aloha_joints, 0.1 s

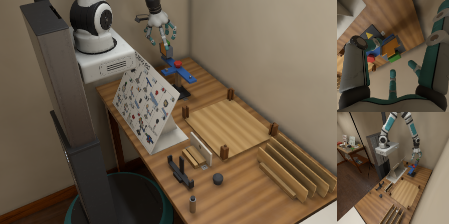R joints -35 29 123 -20 19 53, 460 251 265, 20 0 -98, 98 1 20, 85, tips 0 -51 147, 112 -36 130, 29 41 147, -30 41 147, -109 -35 132. Torso joints 876. Base. Camera -225 -1072 1024, 36 68 -64, 87 -49 -4
[-0.618, 0.507, 2.151, -0.343, 0.335, 0.926, 0.54, 0.000, -0.051, 0.147, 0.112, -0.036, 0.130, 0.029, 0.041, 0.147, -0.030, 0.041, 0.147, -0.109, -0.035, 0.132, 0.876, 0.000, 0.000, 0.000]

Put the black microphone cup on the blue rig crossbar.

[-0.684, 0.452, 2.233, -0.466, 0.213, 0.952, 0.50, 0.000, -0.045, 0.146, 0.112, -0.037, 0.130, 0.026, 0.036, 0.146, -0.027, 0.037, 0.146, -0.112, -0.036, 0.130, 0.876, 0.000, 0.000, 0.000]
